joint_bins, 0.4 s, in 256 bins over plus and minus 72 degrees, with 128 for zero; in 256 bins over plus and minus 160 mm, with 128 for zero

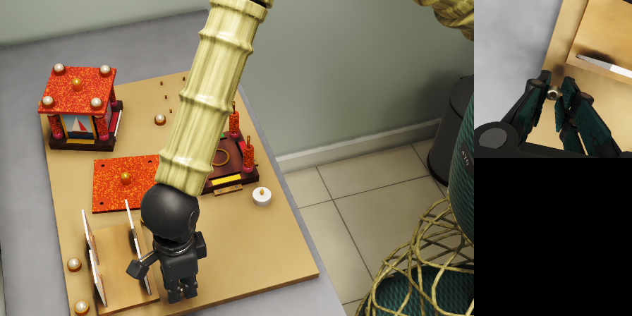R joints 126 -2 39 93 -42 -47 45, 728 122 66, 0 0 -100, 22 -98 0, 18. Torso joints 596. Camera 691 693 1077, -7 -64 -76, -99 11 0

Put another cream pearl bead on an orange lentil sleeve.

142 143 125 150 125 130 128 23 128
